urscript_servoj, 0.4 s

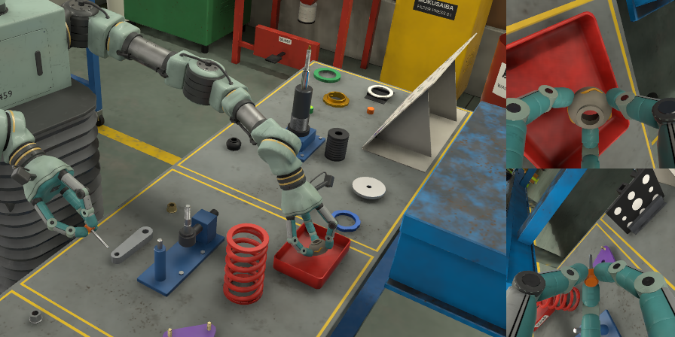R joints 55 34 -39 130 163 117 -4, 593 -179 243, 90 8 -44, -40 -27 -88, 8, tips 0 -11 146, 11 6 146, -11 6 146. L joints 81 19 -86 35 -126 62 22, 798 268 51, 54 4 -84, 80 30 53, 36, tips 0 25 147, 23 -13 146, -23 -13 146. Torso joints 252. Base. Camera 1343 -671 995, -51 64 -57, 75 66 7
servoj([0.9570, 0.6004, -0.6847, 2.2665, 2.8463, 2.0442, -0.0672]) # right
rq_move(240) # right
set_thumb([0.000, -0.011, 0.146]) # right
set_index([0.011, 0.006, 0.146]) # right
set_middle([-0.011, 0.006, 0.146]) # right
servoj([1.4184, 0.3270, -1.4936, 0.6029, -2.2035, 1.0906, 0.3862]) # left
rq_move(190) # left
set_thumb([0.000, 0.025, 0.147]) # left
set_index([0.023, -0.013, 0.146]) # left
set_middle([-0.023, -0.013, 0.146]) # left
set_torso([0.252])
set_base([0.000, 0.000, 0.0000])

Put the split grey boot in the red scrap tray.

rq_move(255) # right
set_thumb([0.000, -0.001, 0.141]) # right
set_index([-0.008, -0.001, 0.135]) # right
set_middle([0.008, -0.002, 0.135]) # right
servoj([1.3851, 0.3161, -1.4854, 0.5766, -2.2002, 1.0502, 0.3886]) # left
rq_move(216) # left
set_thumb([0.000, 0.013, 0.142]) # left
set_index([0.010, -0.004, 0.140]) # left
set_middle([-0.009, -0.005, 0.140]) # left
set_base([0.000, 0.000, -0.0001])
